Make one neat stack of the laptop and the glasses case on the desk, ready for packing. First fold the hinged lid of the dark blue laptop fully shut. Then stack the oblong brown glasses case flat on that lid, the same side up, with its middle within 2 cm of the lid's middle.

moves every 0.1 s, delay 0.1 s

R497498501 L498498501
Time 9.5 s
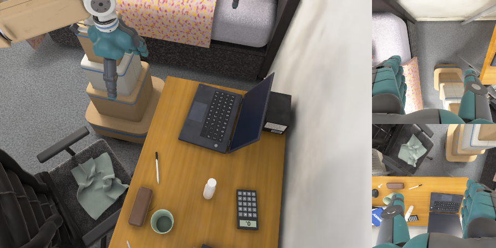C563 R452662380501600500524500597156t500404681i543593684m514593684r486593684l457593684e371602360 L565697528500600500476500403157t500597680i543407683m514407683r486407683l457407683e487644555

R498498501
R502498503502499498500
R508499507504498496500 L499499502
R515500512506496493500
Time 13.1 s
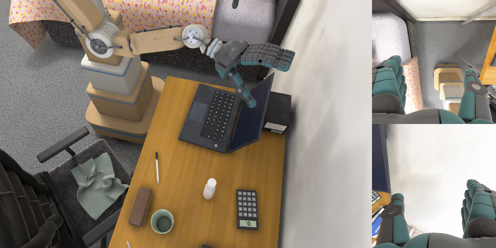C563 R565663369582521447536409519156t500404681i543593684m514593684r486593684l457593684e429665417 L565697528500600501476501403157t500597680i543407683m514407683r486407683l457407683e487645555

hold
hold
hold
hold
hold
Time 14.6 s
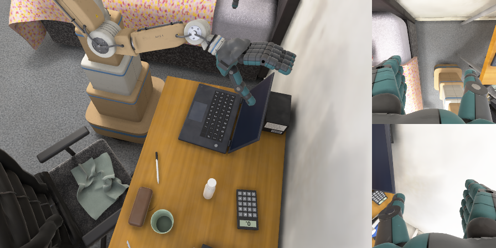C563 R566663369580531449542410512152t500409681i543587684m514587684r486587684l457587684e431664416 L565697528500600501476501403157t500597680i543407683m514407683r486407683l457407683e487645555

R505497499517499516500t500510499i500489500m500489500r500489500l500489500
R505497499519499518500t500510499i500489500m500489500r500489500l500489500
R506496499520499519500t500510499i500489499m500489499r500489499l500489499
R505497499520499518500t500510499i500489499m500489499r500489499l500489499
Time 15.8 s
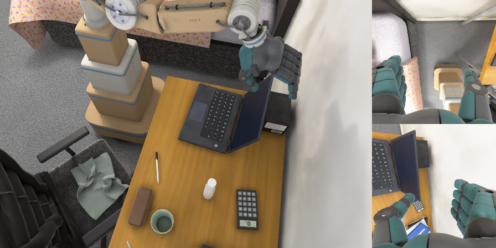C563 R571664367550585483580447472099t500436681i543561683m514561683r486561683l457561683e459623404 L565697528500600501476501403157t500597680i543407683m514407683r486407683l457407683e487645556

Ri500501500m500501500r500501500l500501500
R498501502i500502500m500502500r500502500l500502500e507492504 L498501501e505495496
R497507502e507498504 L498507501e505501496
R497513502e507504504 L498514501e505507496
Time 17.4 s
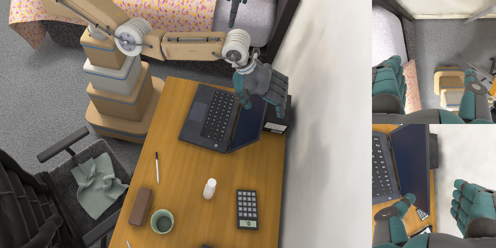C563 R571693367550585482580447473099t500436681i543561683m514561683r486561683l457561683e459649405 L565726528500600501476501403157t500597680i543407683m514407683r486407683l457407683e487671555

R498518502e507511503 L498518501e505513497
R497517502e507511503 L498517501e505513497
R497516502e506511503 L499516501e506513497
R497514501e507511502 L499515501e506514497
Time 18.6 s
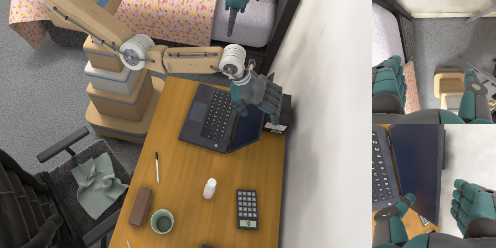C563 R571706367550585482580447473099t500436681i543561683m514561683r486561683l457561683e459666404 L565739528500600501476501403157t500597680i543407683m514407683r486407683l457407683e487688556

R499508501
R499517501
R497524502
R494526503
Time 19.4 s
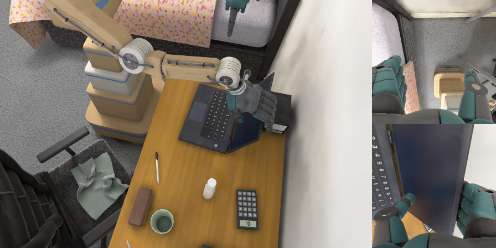C563 R569720368550585483580447472099t500436681i543561683m514561683r486561683l457561683e455674405 L565739528500600501476500403157t500597680i543407683m514407683r486407683l457407683e487688556

R474491510500500501500
R466492512500500502500
R460492514501500503500
R456494515
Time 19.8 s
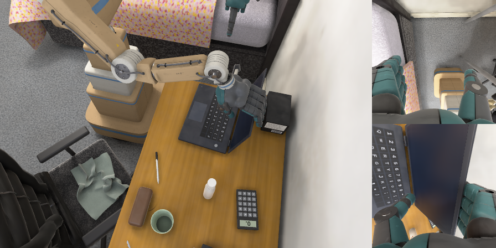C563 R558716372549585483581448472101t500436681i543562683m514562683r486562683l457562683e448682402 L565739528500600501476500403157t500597680i543407683m514407683r486407683l457407683e487688556

R455496516502499503500
R454499516502499504500
R455501516502500504500i500498500m500498500r500498500l500498500
R455504516501500504500
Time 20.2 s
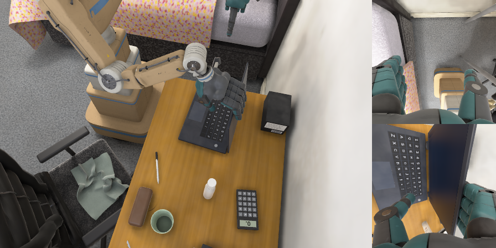C563 R536715380546587485582451471100t500436681i543562683m514562683r486562683l457562683e431695397 L565739528500600501476500403157t500597680i543407683m514407683r486407683l457407683e488688556

R456507515501500504500
R457512515502500505500
R458516514503500506500
R461520514503500508500
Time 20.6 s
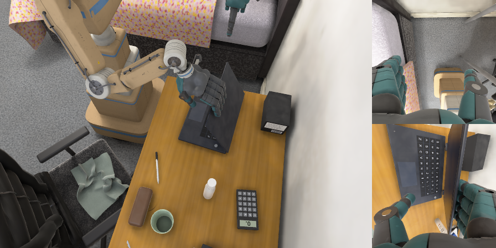C563 R520720385542590486585456471100t500436681i543562683m514562683r486562683l457562683e421701396 L565739528500600501476500403157t500597680i543407683m514407683r486407683l457407683e488688556

R463523513503500509500
R466527513503500510500i500500501
R470531511504500510500i500500501r500499501l500498501
R475533509504500510500i500500501m500499500
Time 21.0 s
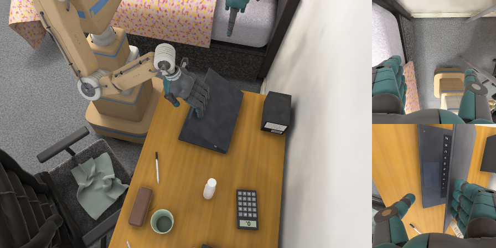C563 R504732391530595490589468469100t500436681i543561683m514561683r486561683l457561683e411707398 L565739528500600501476500403157t500597680i543407683m514407683r486407683l457407683e488687556

R480532507503500509500i500500501m500500501
R486528506502500508500i500500499m500500499r500499500l500499500
R491523504502500506500i500500499m500500499r500500499
R494517503501500504500
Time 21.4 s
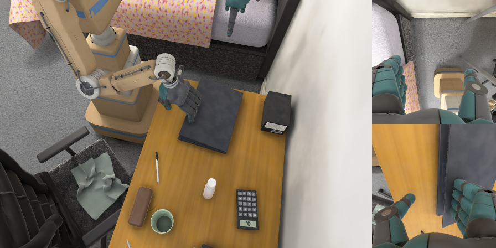C563 R496747393518598494593482468099t500436681i543561684m514561684r486561684l457561684e407712404 L565739528500600501476501403157t500597680i543407683m514407683r486407683l457407683e488687555

R496511502501500503500i500501500m500501500r500501500
R498506501
hold
R499499501
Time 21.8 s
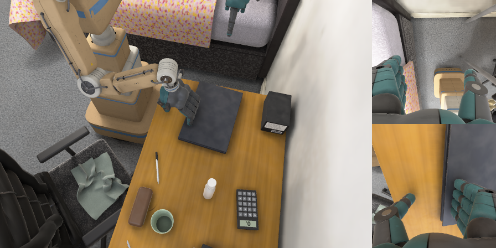C563 R496751393515599495593484468100t500436681i543561683m514561683r486561683l457561683e407712406 L565739528500600501476501403157t500597680i543407683m514407683r486407683l457407683e488687555

hold
Rl500499500
hold
Rl500499500
Rl500499500
R500498501l500499500
Rl500499500
Rl500499500
Rl500499500
Rl500499500
R499500500l500499500
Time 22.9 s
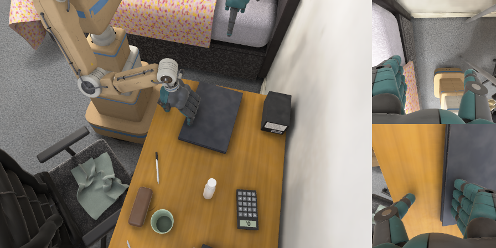C563 R496751394515599495593484468100t500436681i543561684m514561684r486561684l457561684e407712406 L565739528500600501476501403157t500597680i543407683m514407683r486407683l457407683e488687556

R499501500l500499500
R499501501l500499500
R499501501l500499500
R499502501l500499500
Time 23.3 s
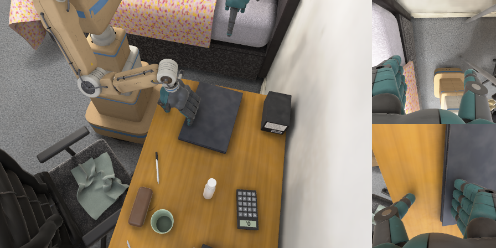C563 R496751393515599495593484468100t500436681i543561684m514561684r486561684l457561684e407713406 L565739528500600501476501403157t500597680i543407683m514407683r486407683l457407683e488687556

R499503501
R499498501500500500500
hold
R500498501501500501500
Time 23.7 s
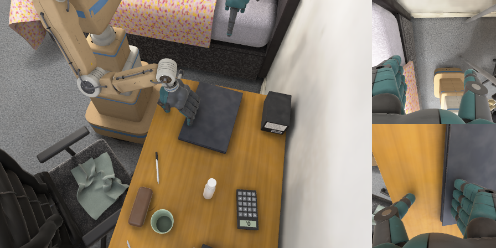C563 R496752393516599494593483468100t500436681i543561684m514561684r486561684l457561684e407713407 L565739528500600501476500403157t500597680i543407683m514407683r486407683l457407683e488687555

R499498501l500499500
Rl500499500
Rl500499500
Ri500499500m500499500r500499500
R497494498i500499500m500499500r500499500l500499500
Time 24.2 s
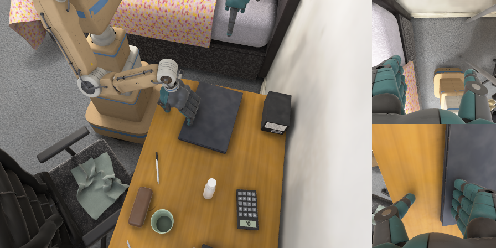C563 R496751394515599495593484468100t500436681i543561684m514561684r486561684l457561684e407713406 L565739528500600501476501403157t500597680i543407683m514407683r486407683l457407683e488687555

R494487495t500505500i500498500m500498500r500498500l500497500
R490483488501504500500t500513500i500495500m500495500r500495500l500495500
R485484481502511501500t500521499i500491500m500491500r500491500l500491500
R482487474502518501500t500501500i500499500m500499500r500499500l500499500
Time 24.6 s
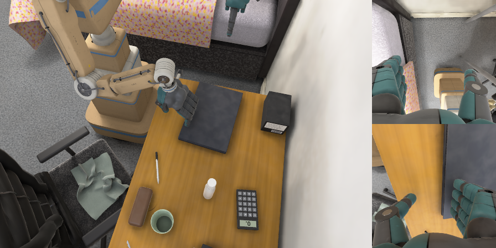C563 R493747390515599495592484463092t500441681i543559684m514559684r486559684l457559684e405711402 L565739528500600501476500403157t500597680i543407683m514407683r486407683l457407683e488687555

R480489470502525500500i500501500m500501500r500501500l500501500
R480490468503529500500i500502500m500502500r500502500l500502500
R481492469503530500500
R482494470502531500500
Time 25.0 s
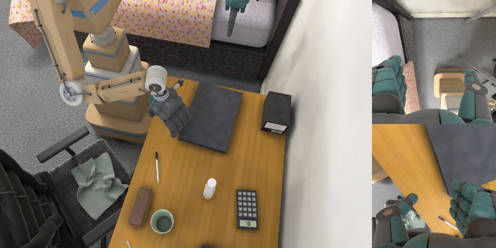C563 R484743376512599494571487431090t500442681i543557684m514557684r486557684l457557684e398703389 L565739528500600501476500403157t500597680i543407683m514407683r486407683l457407683e488687556

R484495472502530500500
R485495471502530500500
R485495471501530500500
R486496472501530499500
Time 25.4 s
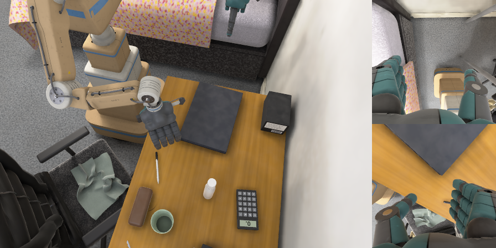C563 R478742363509599492532490406091t500440681i543557684m514557684r486557684l457557684e391695380 L565739528500600501476501403157t500597680i543407683m514407683r486407683l457407683e488687556

R487497473501531499500
R487497473501530499500
R488497473500530499500
R488497472499530499500
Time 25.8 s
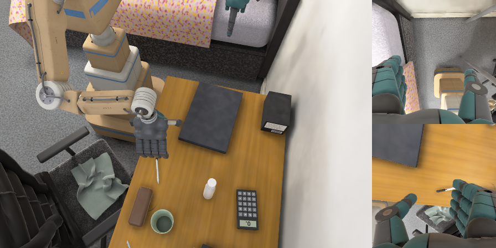C563 R472741350506599491485492401091t500440681i543557684m514557684r486557684l457557684e388688374 L565739528500600501476501403157t500597680i543407683m514407683r486407683l457407683e488687556

R489497473499530498500
R490497472499530498500
R490497472499530499500
R490497472499530499500
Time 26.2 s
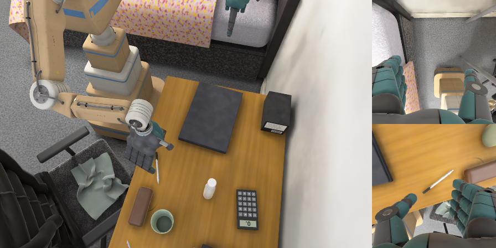C563 R467741336502599488437492422091t500440681i543557684m514557684r486557684l457557684e387681370 L565739528500600501476501403157t500597680i543407683m514407683r486407683l457407683e488687556

R491498471499530498500
R491497469498530497500
R491497469498530498500
R492498469498530498500
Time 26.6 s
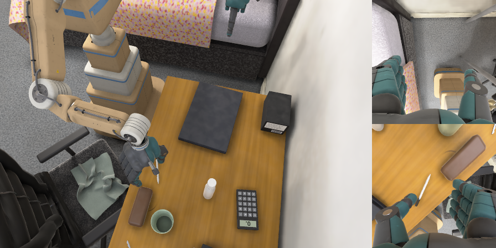C563 R464741324500599487411494454091t500440681i543557684m514557684r486557684l457557684e388679369 L565739528500600501476501403157t500597680i543407683m514407683r486407683l457407683e488687556

R493498467497530498500
R493498466496529498500
R493498466496527498500
R494498468497524498500
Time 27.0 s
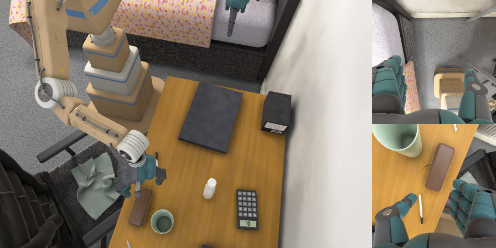C563 R461741308497599486400496498091t500440681i543557684m514557684r486557684l457557684e394676368 L565739528500600501476501403157t500597680i543407683m514407683r486407683l457407683e488687556

R496498472497520498500
R497498479497513499500
R498498483498506499500
R499497490
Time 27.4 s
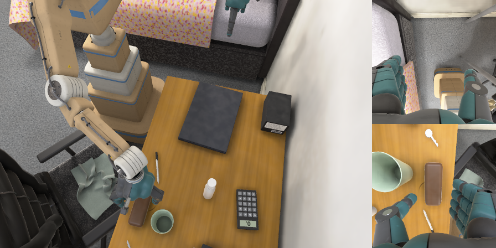C563 R460741295495599485403499525091t500440681i543557684m514557684r486557684l457557684e406671367 L565739528500600501476501403157t500597680i543407683m514407683r486407683l457407683e488687556

hold
hold
hold
R498499502
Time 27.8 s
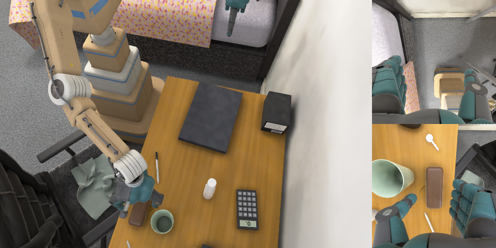C563 R460741294495599484403499525091t500440681i543557684m514557684r486557684l457557684e407670367 L565739528500600501476501403157t500597680i543407683m514407683r486407683l457407683e488687556

R497506503499499500500t500504500i500495500m500495500r500495500l500495500
R497512503498499500500
R497516503i500495500m500495500r500495500l500495500
R497515503t500504500i500495500m500495500r500495500l500495500
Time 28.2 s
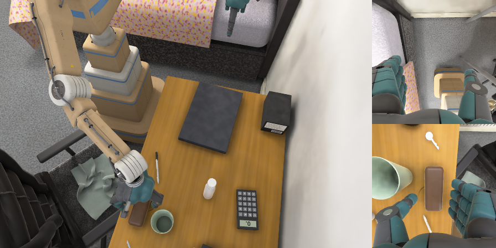C563 R460746294495598483403499524086t500442681i543554684m514554684r486554684l457554684e407672368 L565739528500600501476501403157t500597680i543407683m514407683r486407683l457407683e488687556

R498513504t500504500i500495500m500495500r500495500l500495500
R498509503t500504500i500495500m500495500r500495500l500495500
R499505502t500505500i500495500m500495500r500495500l500495500
R498503503i500495500m500495500r500495500l500495500
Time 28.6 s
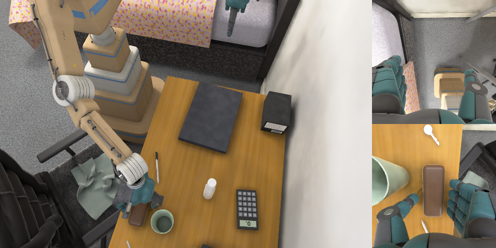C563 R459752294495598483403499524076t500446681i543548684m514548684r486548684l457548684e409674370 L565739528500600501476501403157t500597680i543407683m514407683r486407683l457407683e488687556

R499500503t500505500i500495500m500495500r500495500l500495500
Rt500505500i500495500m500495500r500495500l500495500
Rt500505500i500495500m500495500r500495500l500495500
Rt500505500i500495500m500495500r500495500l500495500
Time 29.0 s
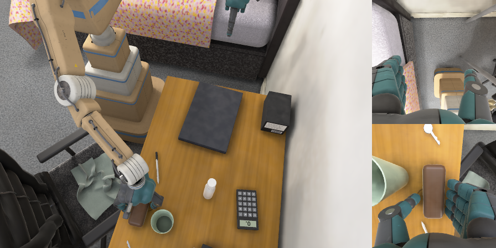C563 R460753294495598483403500524067t500450681i543543684m514543684r486543684l457543684e410674370 L565739528500600501476501403157t500597680i543407683m514407683r486407683l457407683e488687556

Rt500505500i500495500m500495500r500495500l500495500
Rt500505500i500495500m500495500r500495500l500495500
Rt500505500i500495500m500495500r500495500l500495500
R498497503t500501500i500495500m500495500r500495500l500495500
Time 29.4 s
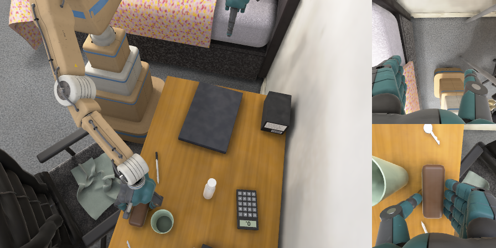C563 R459753295495598483403500524058t500454681i543538684m514538684r486538684l457538684e410674370 L565739528500600501476501403157t500597680i543407683m514407683r486407683l457407683e488687556

Rt500503499i500499499m500499499r500499499l500499499
Rt500511498i500497499m500497499r500497499l500497499
Rt500519496i500495499m500495499r500495499l500495499
Rt500520496i500493499m500493499r500493499l500493499
R498496503i500492498m500492498r500492498l500492498
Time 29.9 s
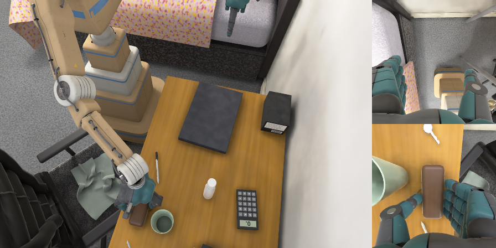C563 R459753295495598483403500524055t500456680i543537684m514537684r486537684l457537684e409674370 L565739528500600501476501403157t500597680i543407683m514407683r486407683l457407683e488687556

R497496504i500491498m500491498r500491498l500491498
hold
hold
hold
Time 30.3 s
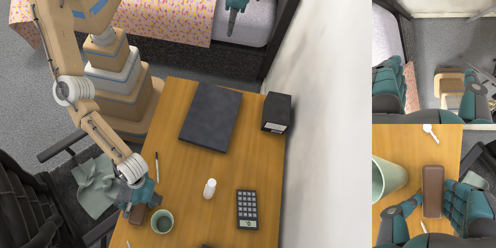C563 R459753295495598483403500524055t500457680i543537683m514537683r486537683l457537683e408675370 L565739528500600501476501403157t500597680i543407683m514407683r486407683l457407683e488687556

R500488505
R502479510
R505475520500498500500
R509475531500495499500
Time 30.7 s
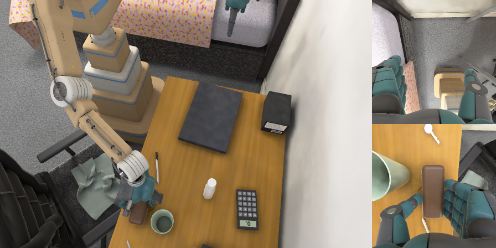C563 R460749297495598482403500524055t500457680i543537683m514537683r486537683l457537683e405675369 L565739528500600501476501403157t500597680i543407683m514407683r486407683l457407683e488687556

R515477542501488500500
R520480550503482501500
R525483555503477500500
R528486555503474500500
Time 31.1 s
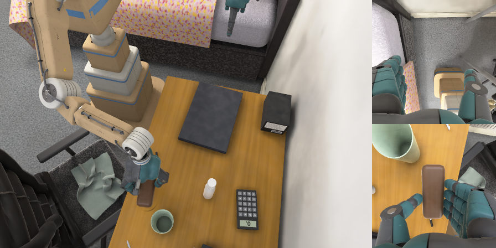C563 R468739316499598483400499503055t500457680i543537683m514537683r486537683l457537683e395679369 L565739528500600501476501403157t500597680i543407683m514407683r486407683l457407683e488687556

R529488555503473500500
R531490555503472500500
R533492555502470500500
R535493554502470500500
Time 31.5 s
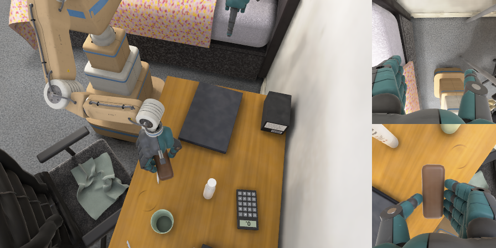C563 R481736340505599486408499462055t500457680i543537683m514537683r486537683l457537683e401686375 L565739528500600501476501403157t500597680i543407683m514407683r486407683l457407683e488687556

R536494553501471499500
R537495552500471499500
R538497551500472498500
R539498549500474498500
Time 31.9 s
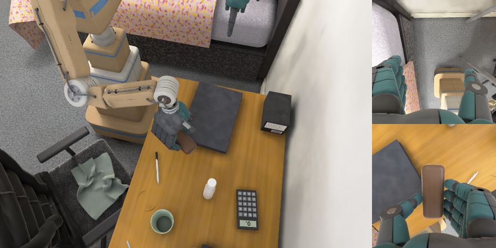C563 R496734360510599489430500429055t500457680i543537683m514537683r486537683l457537683e410693383 L565739528500600501476501403157t500597680i543407683m514407683r486407683l457407683e488687556

R540500548499476498500
R540502547499479498500
R538505542499485498500
R534507535499492499500
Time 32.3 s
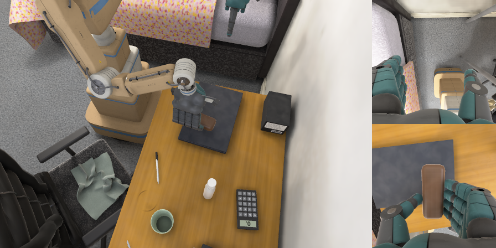C563 R516736383516598494463500407055t500457680i543537683m514537683r486537683l457537683e429699401 L565739528500600501476501403157t500597680i543407683m514407683r486407683l457407683e488688556

R527509527499497499500
R521510520
R511510511
R504508505
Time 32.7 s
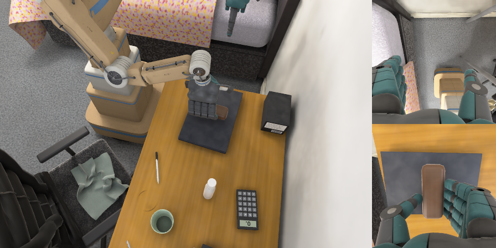C563 R528741393517598493468499405055t500457680i543537683m514537683r486537683l457537683e437699411 L565739528500600501476501403157t500597680i543407683m514407683r486407683l457407683e487688556

hold
R499500500
hold
hold
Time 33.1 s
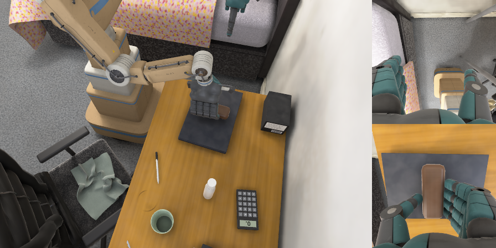C563 R529743394517598493468499405055t500457680i543537683m514537683r486537683l457537683e437700411 L565739528500600501476501403157t500597680i543407683m514407683r486407683l457407683e488688556

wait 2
R498498500
R498498499500499500500
hold
R499498500
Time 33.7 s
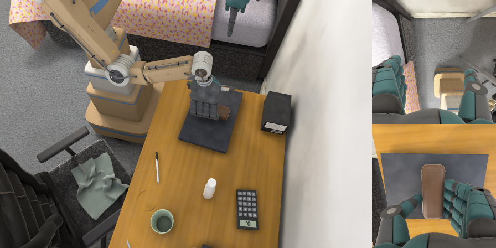C563 R529743393517598493468499405055t500457680i543537683m514537683r486537683l457537683e437700411 L565739528500600501476501403157t500597680i543407683m514407683r486407683l457407683e488688556

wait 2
R499498501
R499500501
R499501501
R498501501
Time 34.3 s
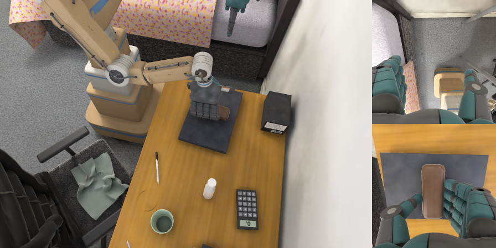C563 R529743393517598493468499405055t500457680i543537683m514537683r486537683l457537683e437700411 L565739528500600501476501403157t500597680i543407683m514407683r486407683l457407683e488688556

R499501501
R499502501
R499502501
R499503500
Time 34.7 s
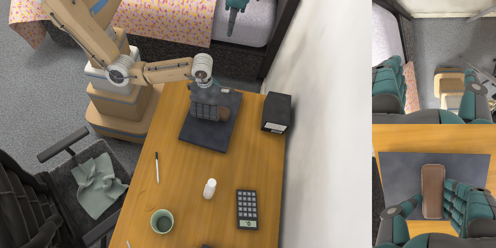C563 R529745393517598494468499405055t500457680i543537683m514537683r486537683l457537683e437700411 L565739528500600501476500403157t500597680i543407683m514407683r486407683l457407683e488688556

R499503500
R498503501
R498498501
hold
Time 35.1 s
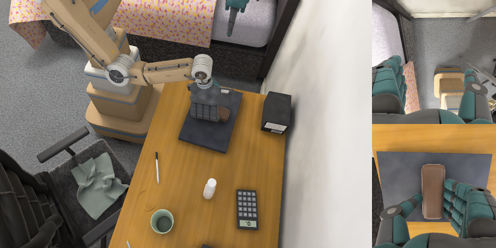C563 R529746393517598493468499405054t500457680i543537683m514537683r486537683l457537683e437700412 L565739528500600501476500403157t500597680i543407683m514407683r486407683l457407683e488688556

R499498500
hold
hold
hold
Rt500510498i500495499m500495499r500495499l500495499
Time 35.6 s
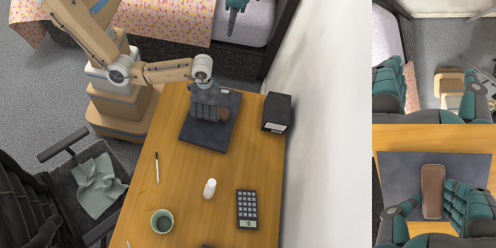C563 R529746393517598493468499405054t500457680i543537683m514537683r486537683l457537683e437700411 L565739528500600501476500403157t500597680i543407683m514407683r486407683l457407683e488688556

R499497500t500501500i500499500m500499500r500499500l500499500
Rt500499500i500501500m500501500r500501500l500501500
R499496501t500499500i500502500m500502500r500502500l500502500
R499492501t500499500i500503500m500503500r500503500l500503500 L498498501
R498486501t500498500i500503500m500503500r500503500l500503500
